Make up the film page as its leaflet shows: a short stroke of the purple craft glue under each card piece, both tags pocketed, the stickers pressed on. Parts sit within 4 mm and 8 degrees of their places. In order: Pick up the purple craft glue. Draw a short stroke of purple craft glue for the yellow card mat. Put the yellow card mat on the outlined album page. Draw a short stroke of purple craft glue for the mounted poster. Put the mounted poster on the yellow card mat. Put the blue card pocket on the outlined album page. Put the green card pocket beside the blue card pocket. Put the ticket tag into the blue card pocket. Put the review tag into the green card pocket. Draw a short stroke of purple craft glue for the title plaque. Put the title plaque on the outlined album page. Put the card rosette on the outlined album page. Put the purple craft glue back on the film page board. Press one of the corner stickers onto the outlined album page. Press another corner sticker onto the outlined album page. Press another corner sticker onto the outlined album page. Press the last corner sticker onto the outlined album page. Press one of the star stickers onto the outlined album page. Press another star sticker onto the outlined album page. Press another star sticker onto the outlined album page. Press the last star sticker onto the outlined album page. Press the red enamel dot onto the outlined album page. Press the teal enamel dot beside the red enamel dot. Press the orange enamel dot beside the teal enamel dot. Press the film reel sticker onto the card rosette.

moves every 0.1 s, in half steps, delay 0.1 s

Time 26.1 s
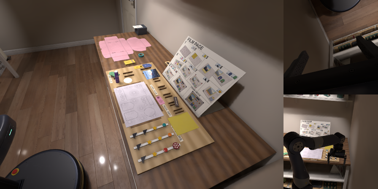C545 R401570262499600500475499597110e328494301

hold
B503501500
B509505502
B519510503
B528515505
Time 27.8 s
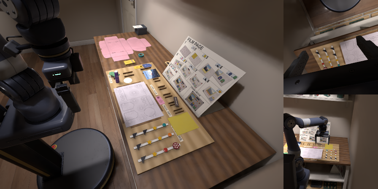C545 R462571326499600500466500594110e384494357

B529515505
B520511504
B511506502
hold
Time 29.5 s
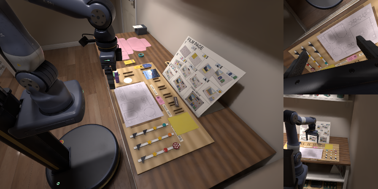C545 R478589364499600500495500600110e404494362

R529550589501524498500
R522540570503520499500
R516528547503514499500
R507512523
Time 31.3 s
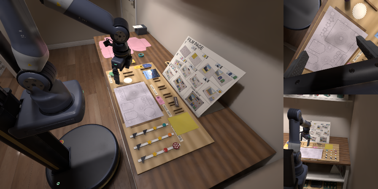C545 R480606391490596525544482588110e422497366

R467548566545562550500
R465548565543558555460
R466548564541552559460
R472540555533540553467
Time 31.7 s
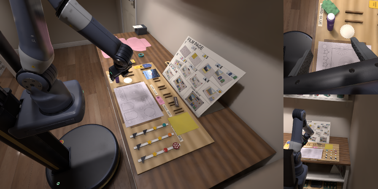C545 R472618408475572565587487548074e442505366

R478532543525530545500
R486518525514516526500
R495504506
hold
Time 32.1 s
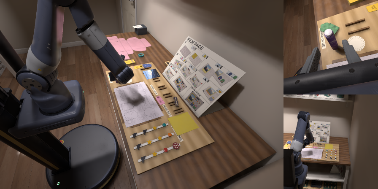C545 R470622414471557576594501535050e452511367

hold
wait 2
R497500501
R497500501502500501500
hold
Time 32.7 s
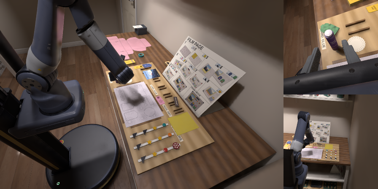C545 R469622414471557577594501535050e453511367

hold
hold
R495520511
R492540523
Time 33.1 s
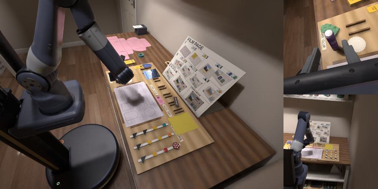C545 R469624415471557577594501535050e454513367

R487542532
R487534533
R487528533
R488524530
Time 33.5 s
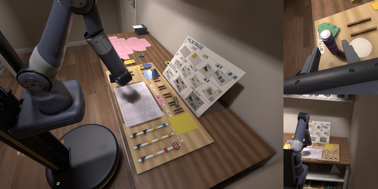C545 R467632423470557577594501535050e460518373

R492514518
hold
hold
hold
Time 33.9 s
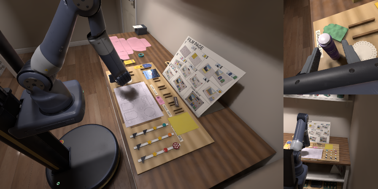C545 R466634425471557577594501535050e461519376

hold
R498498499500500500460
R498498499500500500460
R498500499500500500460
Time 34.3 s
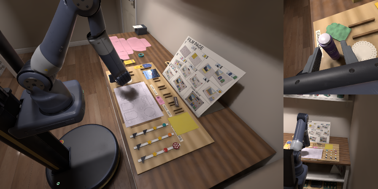C545 R466634425471557577594501535036e461519376

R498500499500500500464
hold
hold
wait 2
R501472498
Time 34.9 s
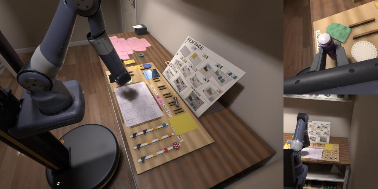C545 R465634425471557577594501535023e461519376

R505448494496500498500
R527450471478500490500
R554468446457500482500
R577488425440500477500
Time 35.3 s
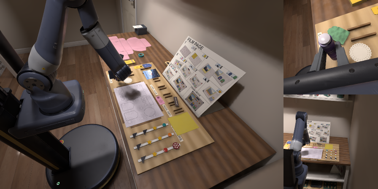C545 R469626421473566570594500535023e448509372

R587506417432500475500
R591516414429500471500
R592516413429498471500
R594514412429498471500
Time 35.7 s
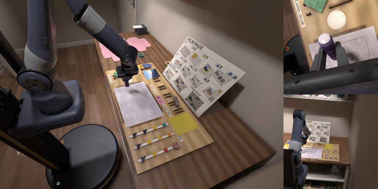C545 R487627403488595528594501535023e443506374

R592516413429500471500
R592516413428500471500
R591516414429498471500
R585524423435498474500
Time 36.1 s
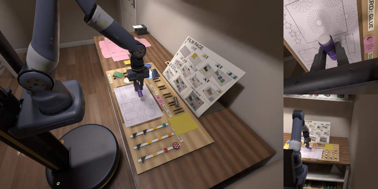C545 R507631383507597476594501534023e450512380

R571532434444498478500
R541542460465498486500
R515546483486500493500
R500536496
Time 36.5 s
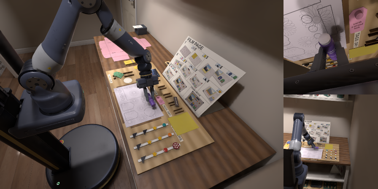C545 R519638372519582446594501535023e461523386

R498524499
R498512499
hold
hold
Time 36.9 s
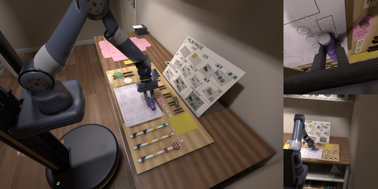C545 R520642372520581445594501534023e463525387

R498500499500500500519
hold
hold
hold
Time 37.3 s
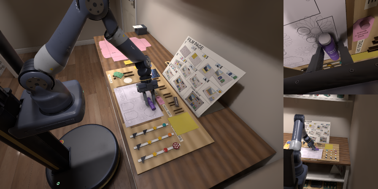C545 R520643372520581445594501534042e463525387

R498498499504500502500
R498494499514500504500
R497490501528500511500
R496492500548500520500
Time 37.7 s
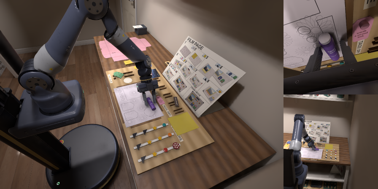C545 R519642372517585451594501535042e462522383

R497494501565500526500
R497496501573502528500
R498498504578502527500
R499500506578500527500
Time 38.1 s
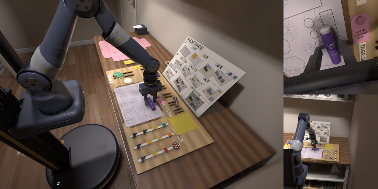C545 R519641373499600497594502535042e463520367

R499500506579500528500
R498502504570500526500
R499504502547500518500
R498504504526500510500
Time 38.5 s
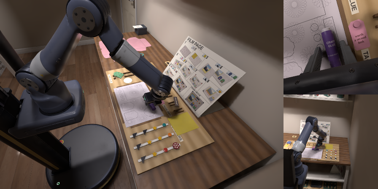C545 R519642374482586548594500535042e472531353

R497502501
hold
hold
hold
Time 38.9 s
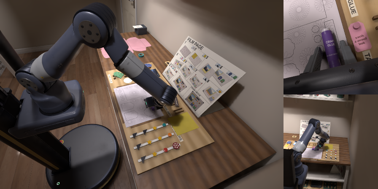C545 R519642374480582554594500535042e473533351

R497500501500500500460
R497500501500500500460
R498498499500500500462
R498498499
hold
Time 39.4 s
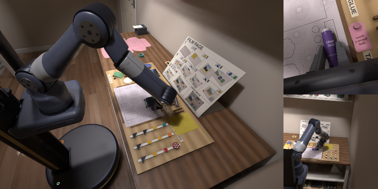C545 R519642374480582554594500535023e473533351

hold
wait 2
R497474501
R494450504493500497500
R475448515468500487500
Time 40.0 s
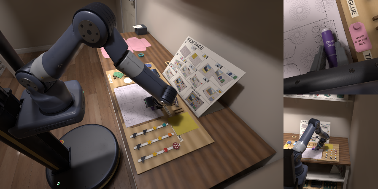C545 R519639374480582553594500535023e470529352

R456458528444500478500
R446472535432498475500
R447486533432498475500
R449492534434500476500
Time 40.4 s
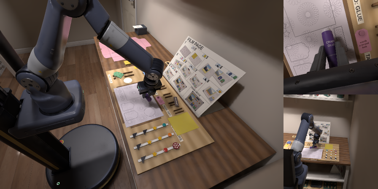C545 R510632380493599515594501535023e453512369

R449492534435500474500
R452494533435498474500
R452494533434500476500
R453494531432500475500
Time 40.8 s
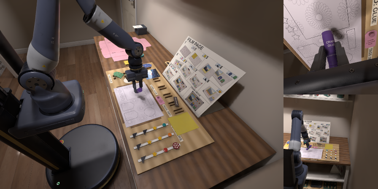C545 R499630387512593466594501535023e444510387

R453494529435500474500
R463508522448500478500
R475522515466500484500
R489524506484500492500
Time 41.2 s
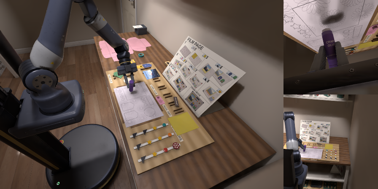C545 R490631394526567431594501535023e444520407

R499518502495500497500
R513508501
R523502507
R531502510
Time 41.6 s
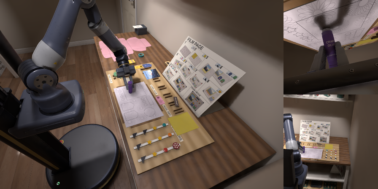C545 R491634395527563427594501535023e446523409

R532502511
R531502510
R532502508
R532502508
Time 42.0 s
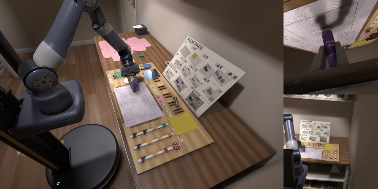C545 R498634398527563427594501535023e449526410

R529502509
R517502506502500501500
hold
hold
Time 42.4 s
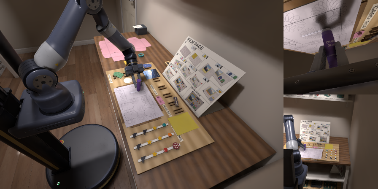C545 R502634399526563427594501535023e451527410

hold
R505484489515500505500
R512468479531500510500
R519476465549500518500
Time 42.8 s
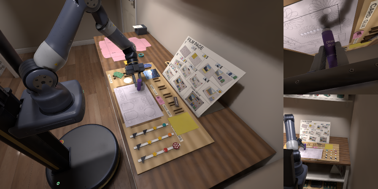C545 R504630397523575438594501535023e449521404

R525494456563500525500
R528502454569502528500
R527502455570502526500
R527504455568500525500
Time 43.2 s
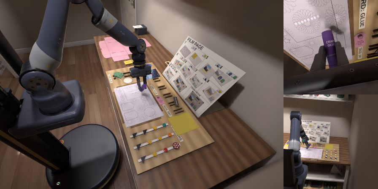C545 R509631388507597477594501534023e450512381

R527504457568500525500
R527504457568500525500
R527506457568500525500
R528516460566500524500
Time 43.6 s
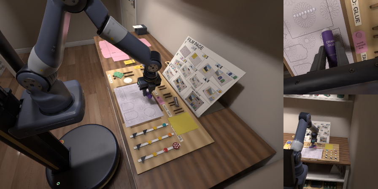C545 R515632379489595528594501535023e460518363

R523528464561500522500
R512536479536500512500
R503540495514500504500
R497534501
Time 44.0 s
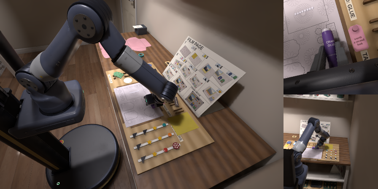C545 R519639374480581554594500535023e472531351

R497522501
R498510499
hold
hold
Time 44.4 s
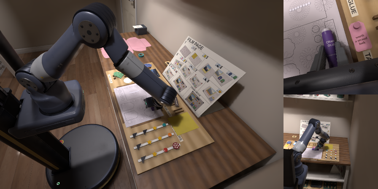C545 R519642374480582554594500535023e473533351

R498502499500500500513
hold
R497500501
hold
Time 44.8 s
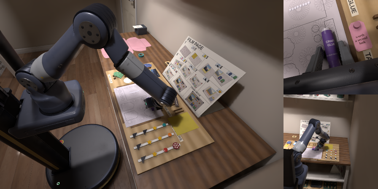C545 R519643374480582554594500535036e473533351

hold
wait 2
R499494497500500500540
R500488496500500500540
R500470496500500500540
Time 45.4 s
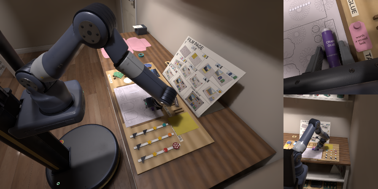C545 R519642374480582554594500535045e473532351

R502452496499496497540
R514442484496482485540
R527446471493464472540
R542468458488446464533
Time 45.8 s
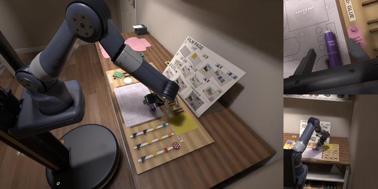C545 R521632371481584551590494544081e468527352

R551492449486434460500
R552506445483430461500
R555506444483426461500
R554506446481424465500
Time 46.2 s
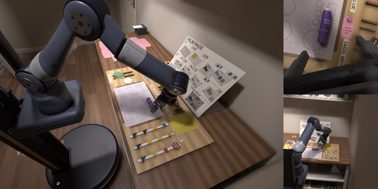C545 R532630360487594533553479582110e470529352

R552506445479426470500
R552506445477424474500
R552506445475424477500
R545504455478434485500
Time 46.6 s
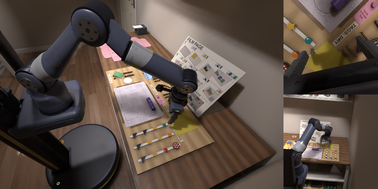C545 R544632347495599512496488599110e474534352

R534502465483450490500
R518502480490472493500
hold
hold
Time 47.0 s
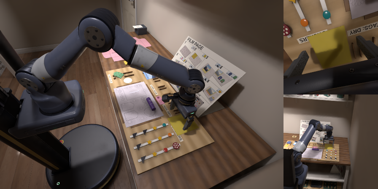C545 R550633341499600501465499594110e475536352

hold
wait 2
R497496501
hold
hold
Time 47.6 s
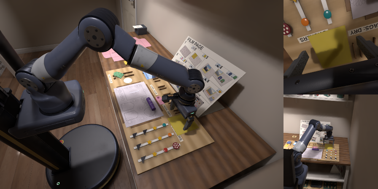C545 R550632341499600501465499594110e475536352

hold
R506518501
R515538500
R518548500
R516544499
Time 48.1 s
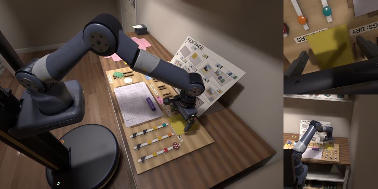C545 R553639341499600501465499594110e479542352

R509534500
R502524501
R500512500
hold
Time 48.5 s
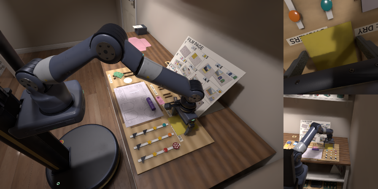C545 R554645341499600500466499594110e481546351

hold
R497500501500500500490
hold
hold
R498500499
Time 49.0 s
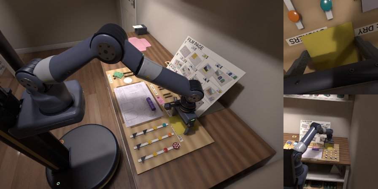C545 R554645341499600500466500594103e481546352

hold
R498500499500500500496
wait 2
R498476499
R491454505
R468446525
R441458550
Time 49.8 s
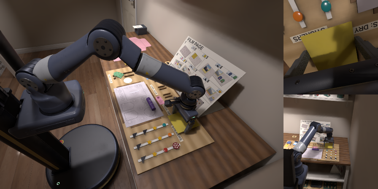C545 R551638344499600500466500594103e477539353

R423474566
R411488573
R408496574
R407496576
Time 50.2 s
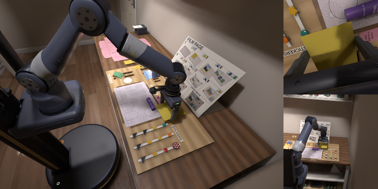C545 R534635359500600500466500594103e467524361

R409496577
R409496577
R407496576
R407496576
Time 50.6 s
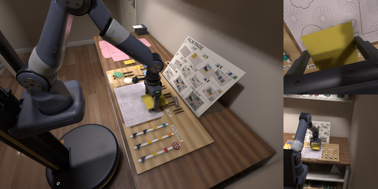C545 R514634376500600500466500594103e456514369

R409496577
R412498574
R418506568502498501500
R431516558
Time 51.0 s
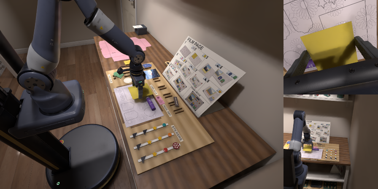C545 R494635394500600500465500594103e446509377

R458530533
R484536510
R497524501
R500508500
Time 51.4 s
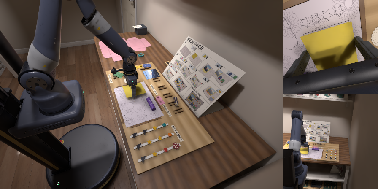C545 R490641397499600500465500594103e448511381

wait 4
R501500498
R502500496
hold
hold
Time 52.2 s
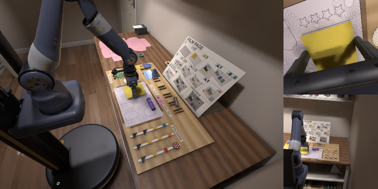C545 R490641397499600500465500594103e448511381

hold
R498506499
R498514499
R498516499
R498512499
